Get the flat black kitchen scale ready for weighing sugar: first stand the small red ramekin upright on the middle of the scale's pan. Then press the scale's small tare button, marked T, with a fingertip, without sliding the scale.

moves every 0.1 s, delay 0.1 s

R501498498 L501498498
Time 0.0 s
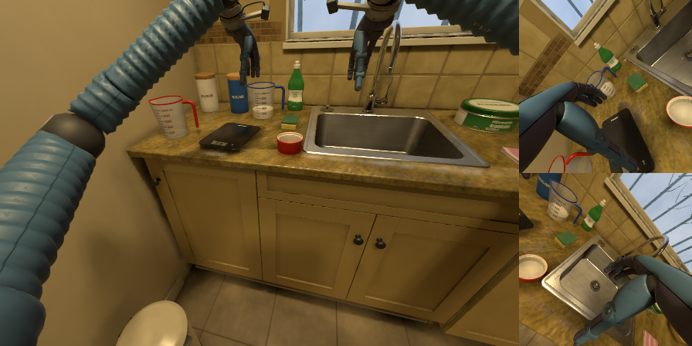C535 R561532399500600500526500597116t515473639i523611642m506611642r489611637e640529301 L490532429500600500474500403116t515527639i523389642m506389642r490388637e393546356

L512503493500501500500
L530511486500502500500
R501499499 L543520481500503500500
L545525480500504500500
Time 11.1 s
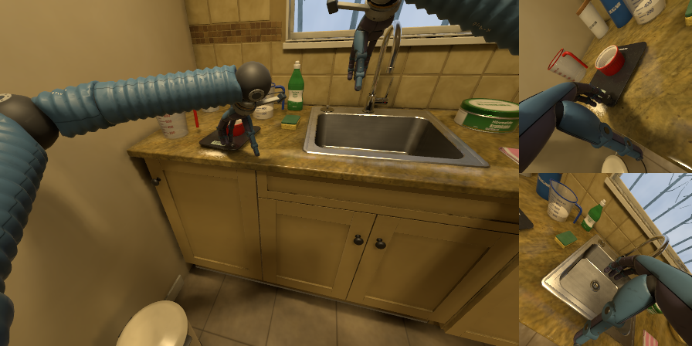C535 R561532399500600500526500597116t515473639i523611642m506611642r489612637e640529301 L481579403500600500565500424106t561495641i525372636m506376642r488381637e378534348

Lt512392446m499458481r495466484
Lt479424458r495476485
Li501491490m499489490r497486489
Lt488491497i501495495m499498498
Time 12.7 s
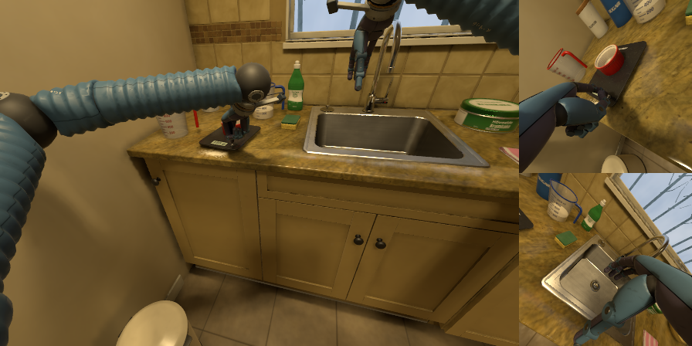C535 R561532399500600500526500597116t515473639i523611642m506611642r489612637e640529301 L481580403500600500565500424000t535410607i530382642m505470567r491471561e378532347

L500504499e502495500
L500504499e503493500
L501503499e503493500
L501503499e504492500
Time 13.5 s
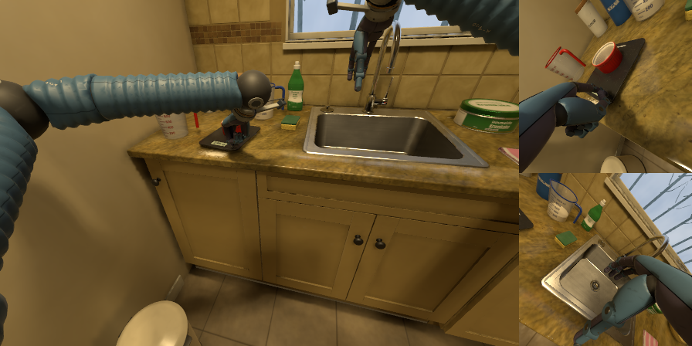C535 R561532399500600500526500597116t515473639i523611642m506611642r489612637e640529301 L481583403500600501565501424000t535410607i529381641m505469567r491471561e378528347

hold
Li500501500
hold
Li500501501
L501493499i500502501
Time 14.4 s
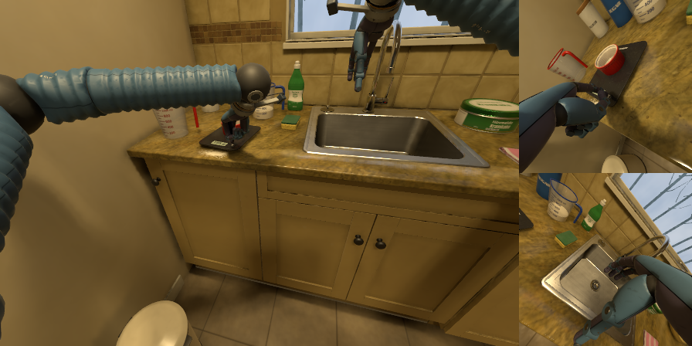C535 R561532399500600500526500597116t515473639i523611642m506611642r489612637e640529301 L481576402500600500565500424000t535410607i530383642m505469567r491471561e379518344

L507452486e511454487
L508457484e510459487
L507465484e511463487
L506477487e508475491
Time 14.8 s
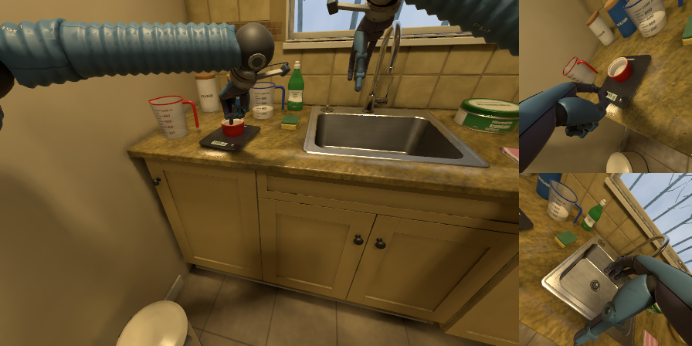C535 R561532399500600500526500597116t515473639i523611642m506611642r489612637e640529301 L484558397500600500565500424000t535410607i530382642m505469567r491471561e382500338

L504485491e506488496
L502493495e504498501
L501496498e503501502
hold
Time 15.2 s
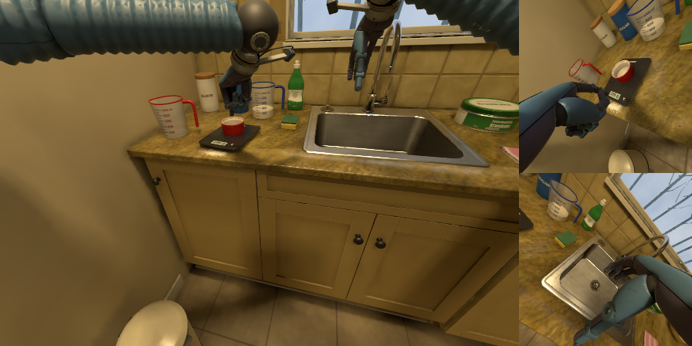C535 R561532399500600500526500597116t515473639i523611642m506611642r489612637e640529301 L485553394500600500565500424000t535410607i530382642m505469567r491471561e383496336

hold
hold
hold
hold
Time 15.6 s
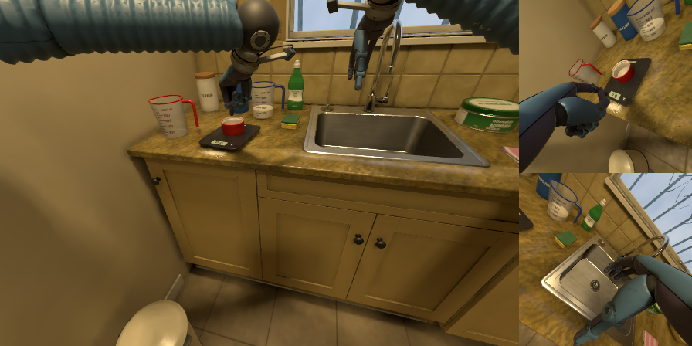C535 R561532399500600500526500597116t515473639i523611642m506611642r489612637e640529301 L485553394500600500565500424000t535410607i530382642m505469567r491471561e383496336

hold
hold
hold
hold
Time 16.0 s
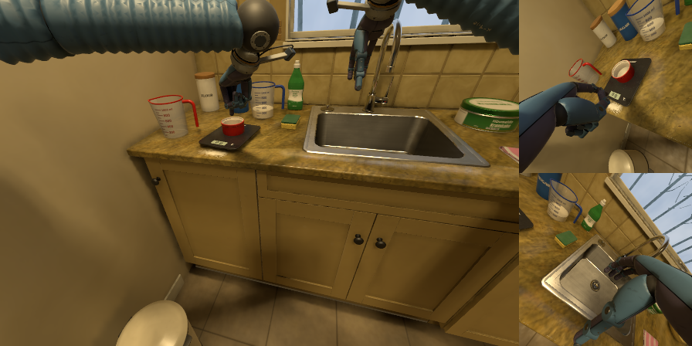C535 R561532399500600500526500597116t515473639i523611642m506611642r489612637e640529301 L485553394500600500565500424000t535410607i530382642m505469567r491471561e383496336

hold
hold
hold
hold
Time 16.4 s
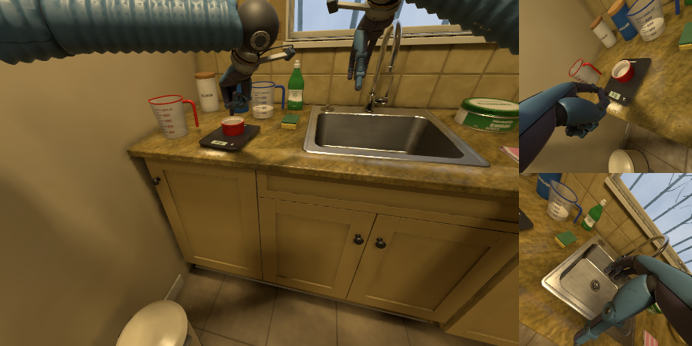C535 R561532399500600500526500597116t515473639i523611642m506611642r489612637e640529301 L485553394500600500565500424000t535410607i530382642m505469567r491471561e383496336

done
